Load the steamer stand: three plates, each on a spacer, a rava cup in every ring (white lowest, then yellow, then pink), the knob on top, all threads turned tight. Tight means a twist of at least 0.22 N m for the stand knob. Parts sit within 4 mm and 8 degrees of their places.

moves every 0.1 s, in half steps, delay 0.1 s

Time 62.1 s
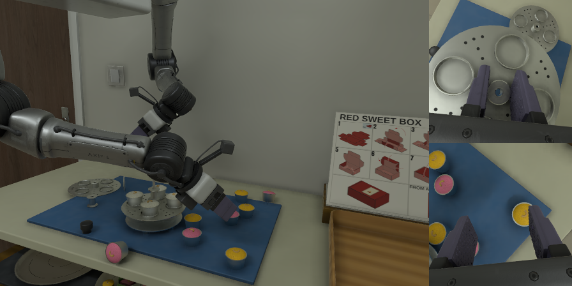C513 R509573402562570534548500412063e399519385 L444548464428569508511499599027e451494536

R545568483499512502500 L552488418499464497500e529534463
R527554488499508502500 L548502425501466498500
R513530494 L535522444500474500500
L521534467498484499500
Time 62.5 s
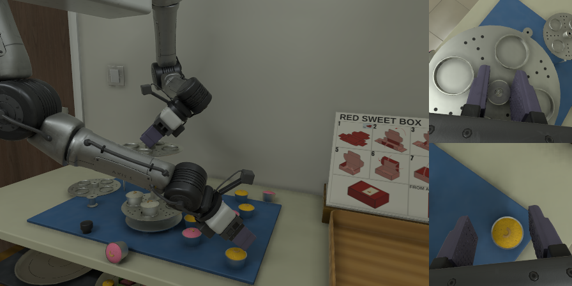C513 R518586398565571529540500409063e414517383 L455546447430570490486500599027e457502527

L510524489
L503508497501498498500
hold
hold
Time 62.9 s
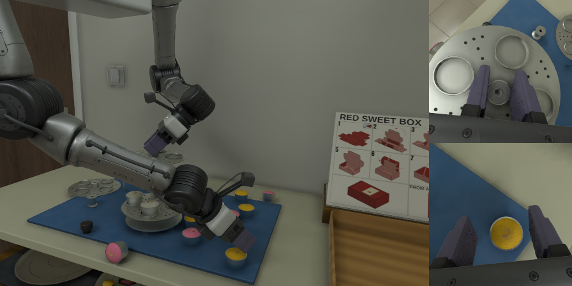C513 R518587398565571528540500409063e415517383 L457551444431571487481500598027e456504523

hold
hold
hold
L501502503500498500500
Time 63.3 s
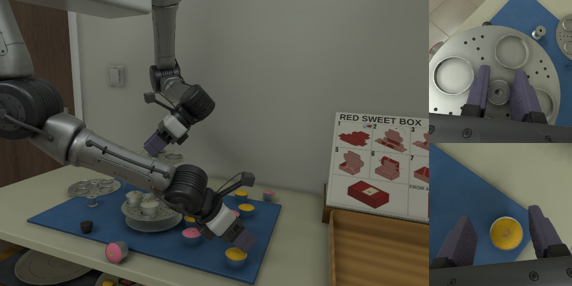C513 R518587398565571528540500409063e415517383 L457551444431571487481500598027e456504523

L501506503
L501510503
L500512500
L499510497501500496500
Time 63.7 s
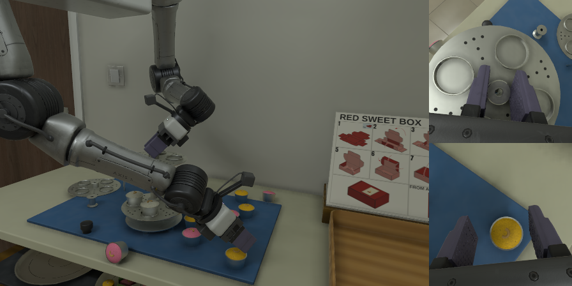C513 R518587398565571529540500409063e415517383 L457552444431571486480500598027e456504524

L499510497501500492500
L499510497501500492500
L497508501
R500500500 L499506504501500498500
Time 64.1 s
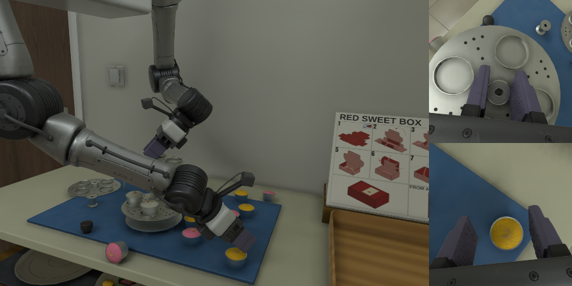C513 R518587399565571529540500409063e415517383 L457555444434574487480500598027e455504523

L500504500
L501502496499500502500
L503502499499500508500
L504504501499500510500
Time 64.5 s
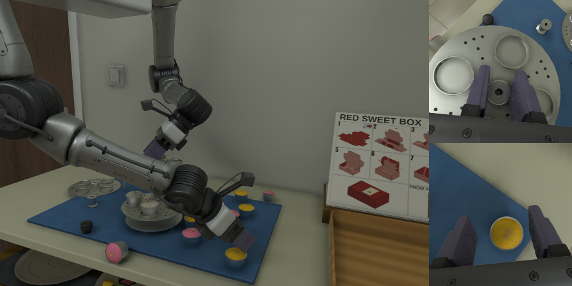C513 R518587399565571529540500409063e415517383 L457556444433573487480500598027e455504523

L504506501498500506500
L502508501
hold
hold
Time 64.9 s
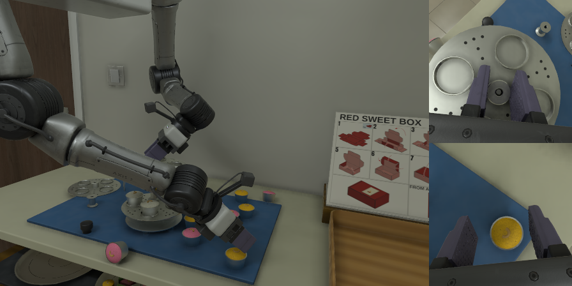C513 R518587399565571528540500409063e415517383 L457557444431571486480500598027e456505522

L502504501
L502526501
R500504500 L502548501
R503526499 L502560501
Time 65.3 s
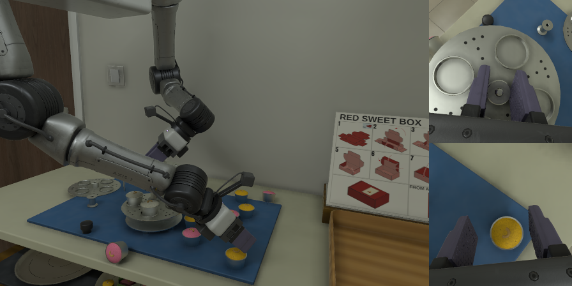C513 R518587398565571528540500409063e415517383 L457561444431571486480500598027e456505522

R503548499 L502560501
R503548499 L502546501
R498534499 L502530501
R500518500 L501514503
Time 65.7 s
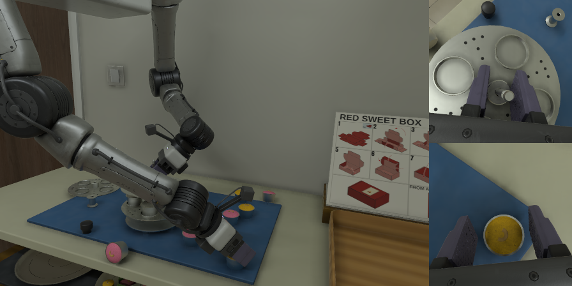C513 R518595398565571528540500408063e421515381 L457572444431571486480500598027e457507518

R500506500
hold
R500500500500500500483 L500500500500500500510
hold
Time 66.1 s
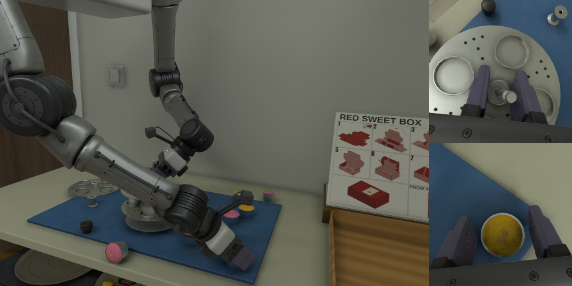C513 R518597398565571528540500409063e423515380 L457573444431571486480500598027e457507518

hold
hold
hold
hold
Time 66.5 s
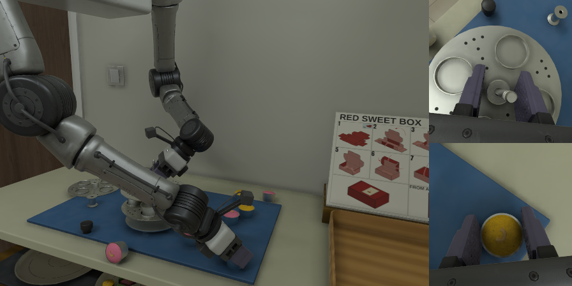C513 R518597398565571528540500409048e423515380 L457573444431571486480500598037e457507518

R499496502 L504498501
R497478503 L522488505
R489456507 L542476512501498498500
R474440515500498500500e427516518 L567468520501494496500
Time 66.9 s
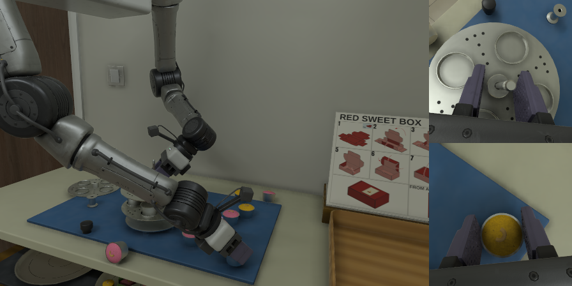C513 R517594399565571529541500409048e421515381 L460572445431571486480500598037e458507518

R455430523500496500500e413514522 L583466529502488492500
R439432531501494498500 L592474534504482489500
R429440538501492498500 L593486543505478485500
R425448543500492500500 L593498545506476483500
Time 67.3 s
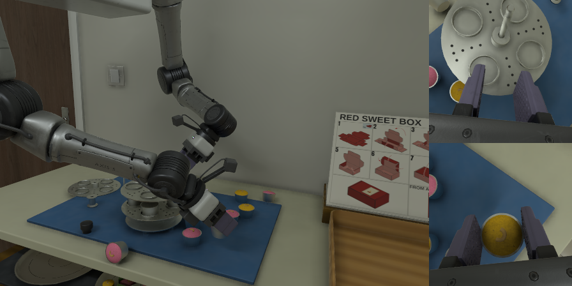C513 R507579404564571531543500410048e403518387 L479566451438576480470500595037e464504524

R422454544502494501500 L593506549507474484527e510484522
R419460547502494501500 L592514553508472482500
R417466547500492500500e415488521 L588522554510472482500
R417468549500492500500e419484518 L583532556512470483500
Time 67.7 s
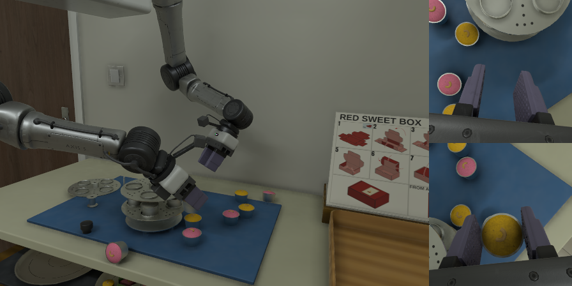C513 R490570413562571534548500412048e384517394 L499567462453584474451500587037e467500529

R417472549501494498500e420478520 L579538555513470481500
R416474550501494498500e422474521 L571542555513470481500
R416478550500492500500 L569546554514470483500
R416480550500492500500 L562550550516470484500
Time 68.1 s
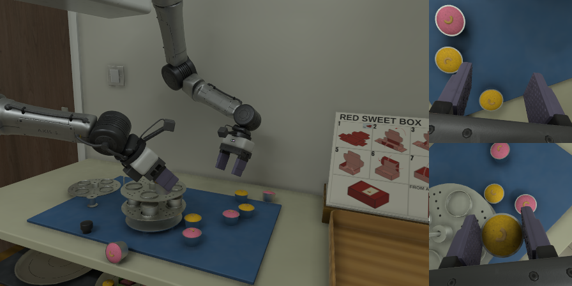C513 R472564424561571537552500415048e367513398 L515575474470592473433500574064e468499530

R417484553500492500500 L553552543516472484500
R416488557502492501500e436464515 L536552533512478489500
R421492561502492501500e442466510 L525548521509484492500
R433504562500490500500e458472512 L511528510
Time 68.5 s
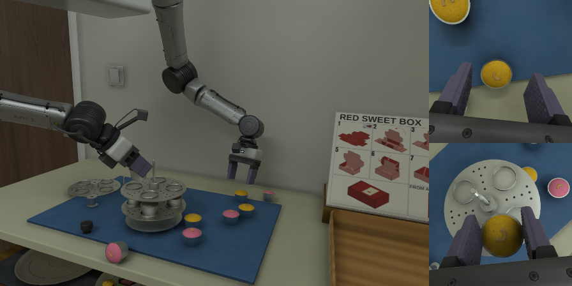C513 R452560437558571541558500418048e348503403 L526588483484596478420500560064e470503525

R451514566500488500500e479482514
R486524548500490500500
R520526523
R526516504
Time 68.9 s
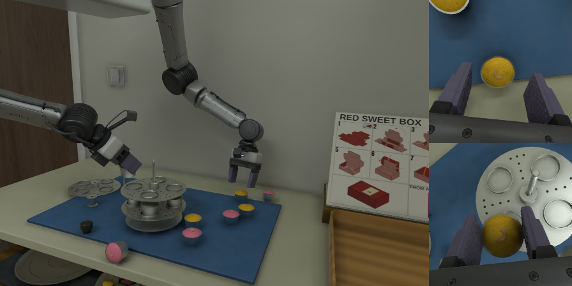C513 R446564447555571544563500422048e347501405 L526589484484596479419500559064e470503524

hold
hold
R500500500
R502502501 L502504501
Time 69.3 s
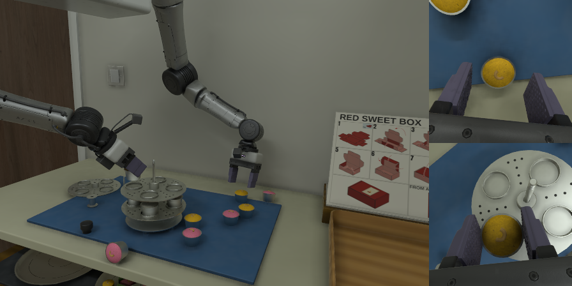C513 R449565447555571545563500422048e350503406 L526589484484596479419500559064e470503524

R500514500 L500526500
R501526498 L498548499
R501528498 L499548497
R500522500 L500534500
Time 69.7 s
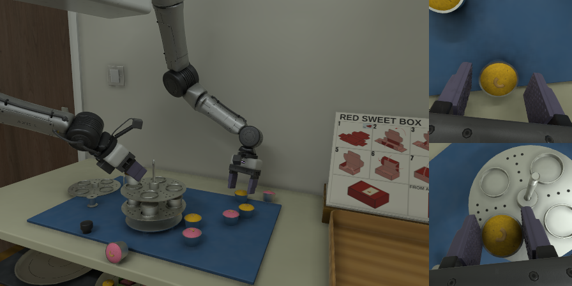C513 R449570447555571544563500422048e352504405 L526597483484596479419500559064e471506520

R499514502 L499518502
hold
hold
R500500500500500500510 L500500500501498498482
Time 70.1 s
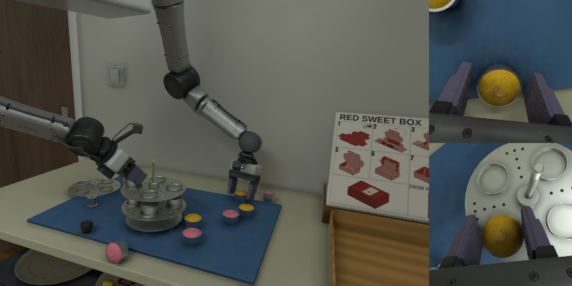C513 R449571447555571545563500422048e352505404 L526599483484596479419500559064e472507519

hold
L500500500500500500500
hold
hold
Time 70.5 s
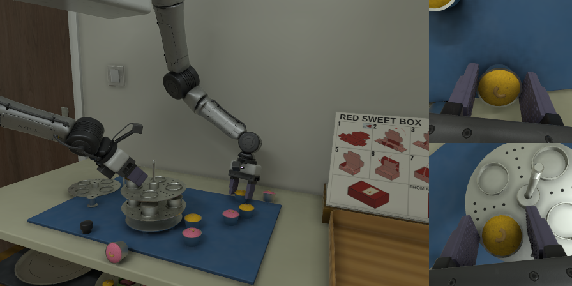C513 R449572447555570545563500422058e352505404 L526599484485597479419500559048e471507519

hold
R500496500 L498496499
R499480497 L496478499
R494460494 L493456496500502500500
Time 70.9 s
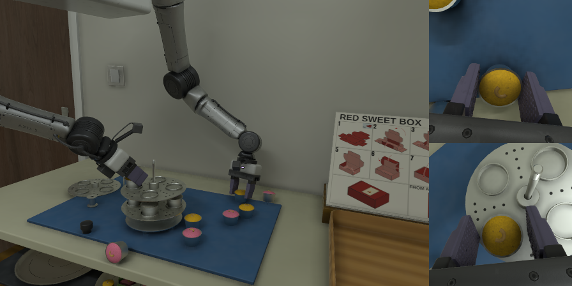C513 R449571447555571545563500422058e352505404 L526598483485597479419500559048e471507519

R478444482501500498500e459482483 L483436486500510500500
R462440467504498495500e446480459 L470424477500516500500
R445456450504498493500e439478436 L455424464500522500500
R434476445506498494500e439476417 L446432459499526502500
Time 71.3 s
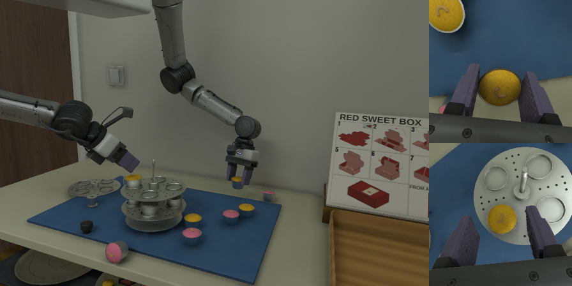C513 R443559442556569546563500423058e344501401 L521584480484597480424501565048e467502526

R431496440506498494500e448476403 L438440452499526502500
R433508440504498493500e459476400 L433446449500526500500
R448512454504498495500 L431454448500528500500
R462512467504498495500 L429458447499528502500
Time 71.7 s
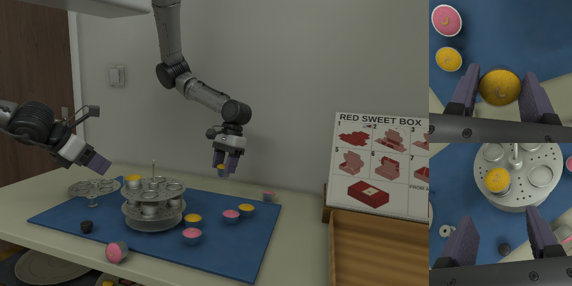C513 R429559430559564549565500424058e333496382 L507571470480597484439500579048e462499531

R480508483 L429464445499528502500
R494504494 L426470444500530500500
L424478444500530500500
L424484442499532502500
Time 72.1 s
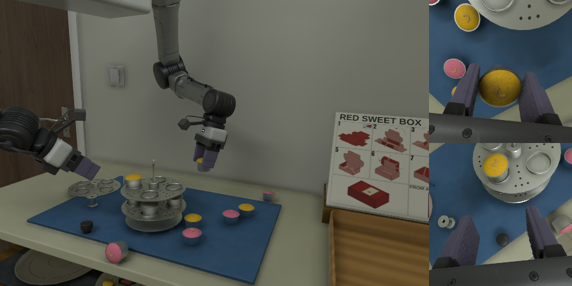C513 R425560426560562551565500424058e331494373 L492564458477597489458500591048e460499530

L426496442499532502500
L433506447500532500500
L449520462500524500500
L470528477500516500500
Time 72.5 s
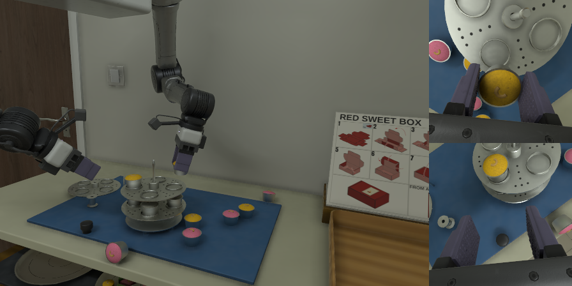C513 R425560426559563550565500424058e331494373 L476564446475597495480500598048e457504524

L486520491
hold
L500500500
hold
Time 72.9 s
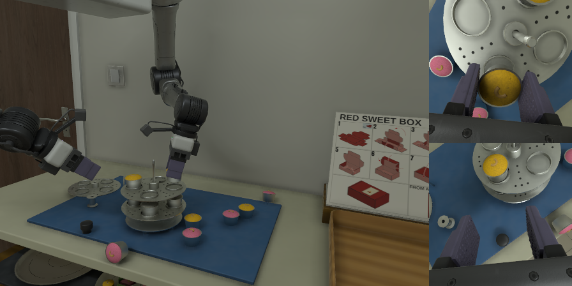C513 R425560426560562551565500424058e331494373 L474567444475597496484500599048e457506521

L500502500
L500514500
L498526499
L498528499
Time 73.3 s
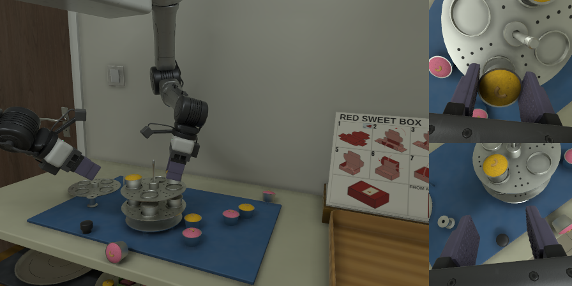C513 R425560426559563551565500424058e331494373 L474569444475597496484500599048e457506520

L498524499500500500510
L500514500
hold
hold
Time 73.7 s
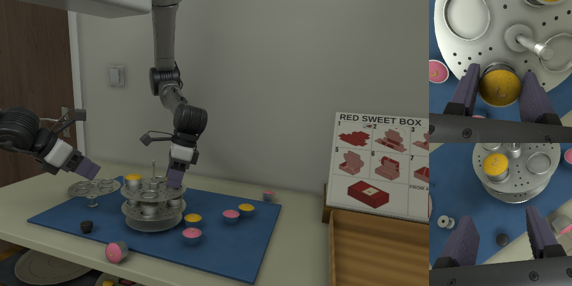C513 R425560426559563551565500424058e331494373 L473573444475597496484500599051e456506519

hold
hold
L500496500
L503480499
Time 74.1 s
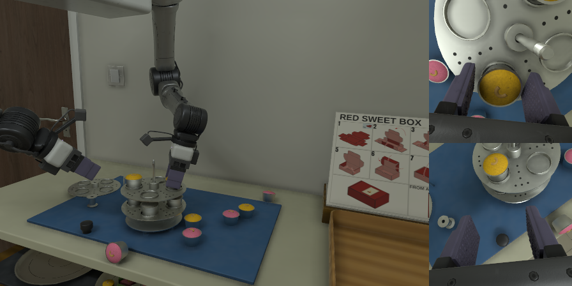C513 R425560426559563551565500424058e331494373 L473573444475597496484500599058e456506519

L509462497499504502500
L528456490499512508500
L548460482498520514506
L565488475499524516500
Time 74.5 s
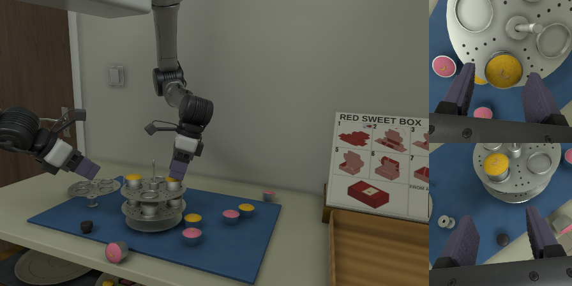C513 R425560426559563551565500424058e331494373 L477566443471596497490500600058e460507519

L571520475501526517500
L567546476501526517500
L559562479501526517500
L541574484503526518500
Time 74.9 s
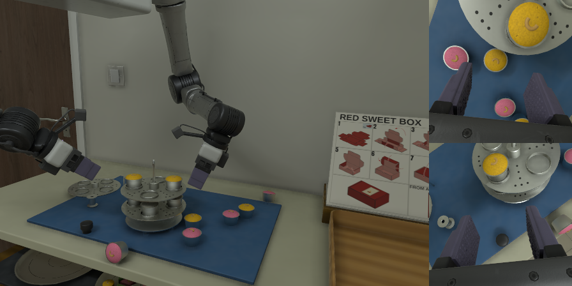C513 R425560426560563550565500424058e331494373 L492571437459591504509500600064e475511510

L523576488501522515500
L501564498501516509500
L486544504501508503500
L486524504
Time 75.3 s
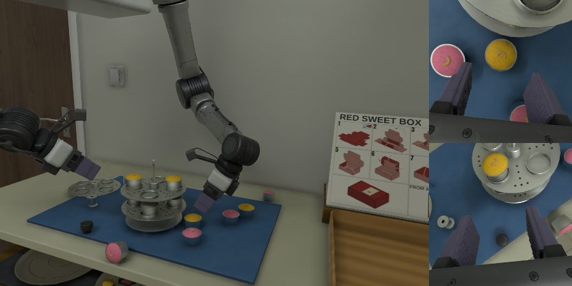C513 R425560426560563550565500424058e331494373 L495586436452587512524500597064e483513498

L493508502500500500500
hold
hold
L482526505
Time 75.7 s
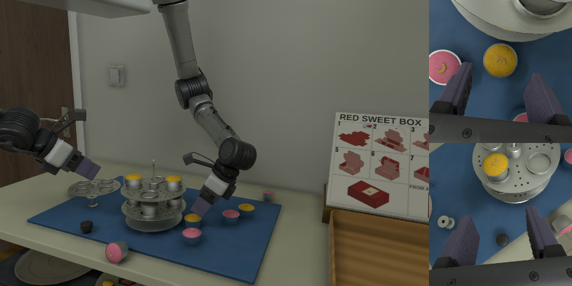C513 R425560426560563551565500424058e331494373 L494588436451587512524500597064e483514497

L466550508
L463550509
L477534505
L491516503
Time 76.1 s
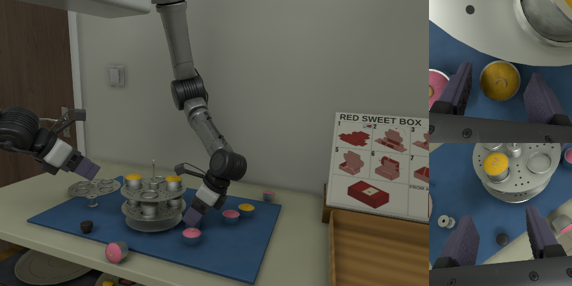C513 R425560426559563551565500424058e331494373 L488596438451587512524500597064e480515495

L496504501
hold
L502500501500500500483
hold
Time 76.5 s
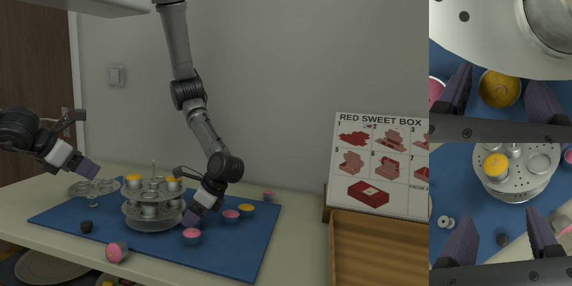C513 R425560426560562551565500424058e331494373 L487598438452587512524500597064e479515495

L500500500
hold
hold
hold
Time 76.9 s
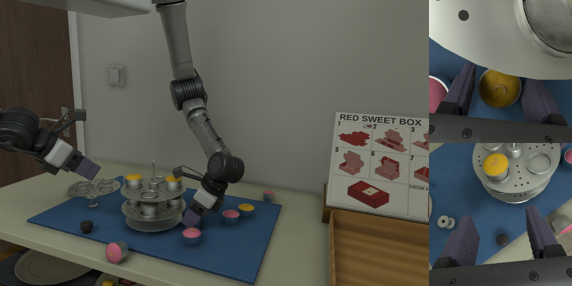C513 R425560426559563551565500424058e331494373 L487598438452587512524500597052e479515495

hold
L500500500500500500497
hold
L500500500500500500496
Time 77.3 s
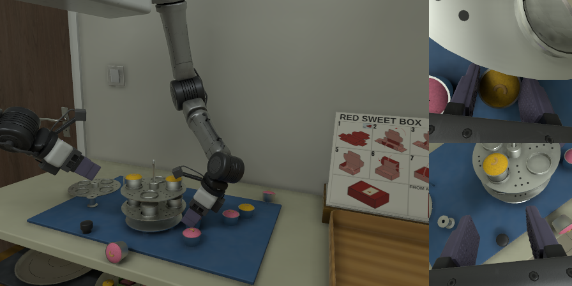C513 R425560426559563551565500424058e331494373 L487598438452587512524500597048e479515495

L503496499500500500508
L514482496
L527464490
L536442480500502500500
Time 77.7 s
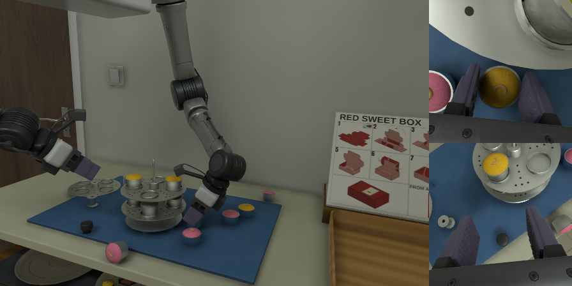C513 R425560426559563551565500424058e331494373 L489595437452587512524500597047e479515495

L533424469
L517416461500504500500
L493416458500506500500
L466422455502506501500
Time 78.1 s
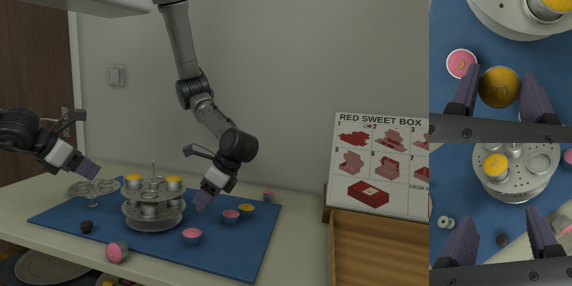C513 R425560426560562551565500424058e331494373 L493577429453587513527500596048e483514495

L447432455501506503500
L431444461499506502500
L420454468500506500500e486506491
L409468483500506500500e493502502
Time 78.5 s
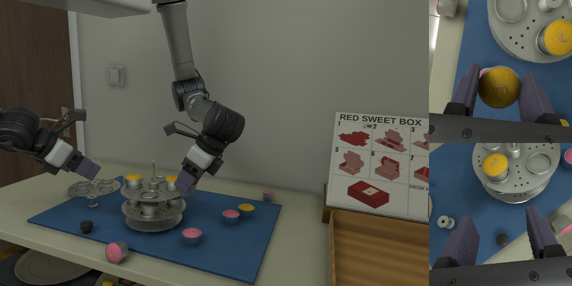C513 R425560426559563551565500424058e331494373 L482565421453587515531500595048e480515492

L408480499499506502500e478502510
L412500524499506502500
L427516543500506500500
L457522553
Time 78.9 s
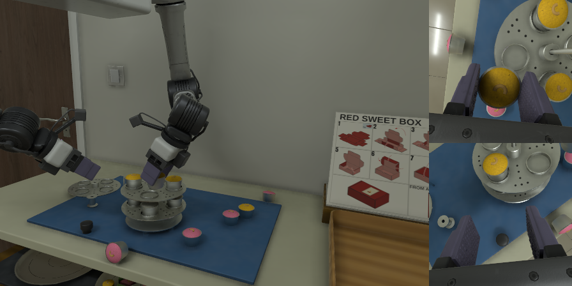C513 R425560426559563551565500424058e331494373 L463562423453587517535500594048e475516495

L481522546
L496514526
L499504508
L500500500
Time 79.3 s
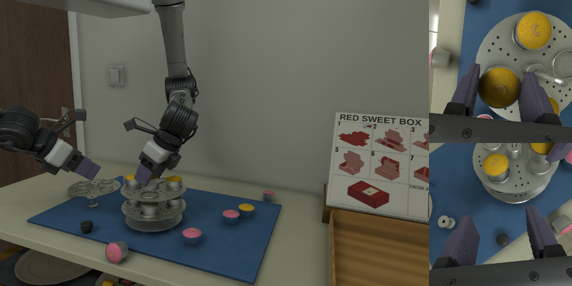C513 R425560426559562551565500424058e331494373 L459566431454587518536500593048e472514503

hold
L500502500
L500512500
L500524500
